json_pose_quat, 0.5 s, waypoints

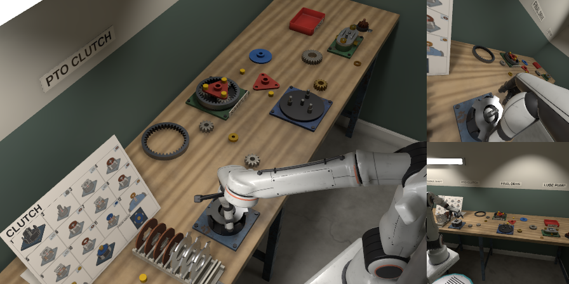R 472 226 98, 1 0 -100, 83 -56 1, 99, tips 21 -14 176, 27 146 178, 7 67 137, -14 57 94, -31 56 85. Base. Camera -159 778 1275, 53 -42 -73, -62 -78 0
{"arm": {"position": [0.472, 0.226, 0.098], "rotation": [0.005, 0.883, 0.470, 0.005], "gripper": 0.099, "thumb": [0.021, -0.014, 0.176], "index": [0.027, 0.146, 0.178], "middle": [0.007, 0.067, 0.137], "ring": [-0.014, 0.057, 0.094], "little": [-0.031, 0.056, 0.085]}, "base": [0.000, 0.000, 0.000]}

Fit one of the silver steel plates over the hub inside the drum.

{"arm": {"position": [0.472, 0.226, 0.099], "gripper": 0.136, "thumb": [0.021, -0.015, 0.175], "index": [0.034, 0.149, 0.177], "middle": [0.009, 0.149, 0.179], "ring": [-0.014, 0.057, 0.093], "little": [-0.030, 0.056, 0.085]}}
